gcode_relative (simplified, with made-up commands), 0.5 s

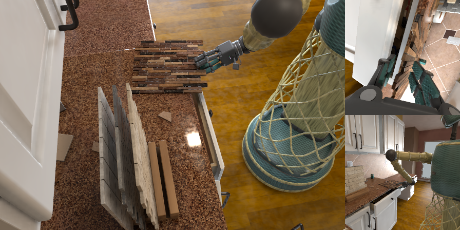R 474 -433 6, 76 -51 -40, 30 -26 92, 45. Camera 1184 55 870, -42 -39 -82, -68 74 0

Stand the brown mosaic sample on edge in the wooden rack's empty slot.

G91 G1 X7.3 Y-15.5 Z0.9 A-11.4 B-13.1 C5.7 S33.1
